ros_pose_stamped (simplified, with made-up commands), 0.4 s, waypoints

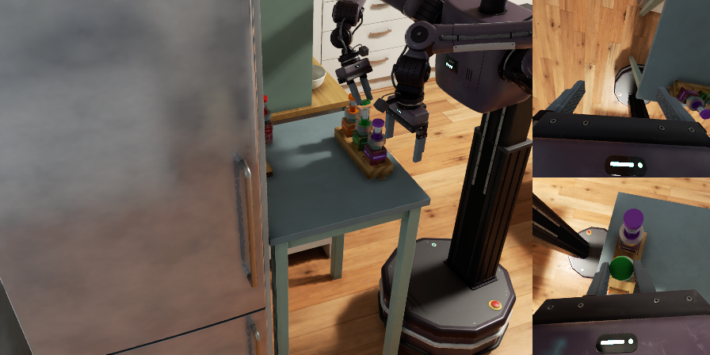R 337 -189 1083, -12 55 -83, 98 21 0, 36. L 488 216 1195, 0 0 -100, 0 -100 0, 110. Base. Camera 1314 1222 2058, -32 -73 -60, -91 42 -3
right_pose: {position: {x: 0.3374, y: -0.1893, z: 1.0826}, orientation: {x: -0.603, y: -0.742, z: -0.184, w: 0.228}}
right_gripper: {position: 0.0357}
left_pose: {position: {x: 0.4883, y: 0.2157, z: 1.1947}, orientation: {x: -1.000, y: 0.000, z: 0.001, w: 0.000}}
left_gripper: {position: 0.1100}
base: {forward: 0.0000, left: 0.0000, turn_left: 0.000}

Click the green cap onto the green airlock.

right_pose: {position: {x: 0.3378, y: -0.1892, z: 1.0704}, orientation: {x: -0.603, y: -0.742, z: -0.184, w: 0.227}}
right_gripper: {position: 0.0261}
left_pose: {position: {x: 0.4882, y: 0.2157, z: 1.1947}, orientation: {x: -1.000, y: 0.000, z: 0.001, w: 0.000}}
base: {forward: 0.0000, left: -0.0002, turn_left: 0.000}
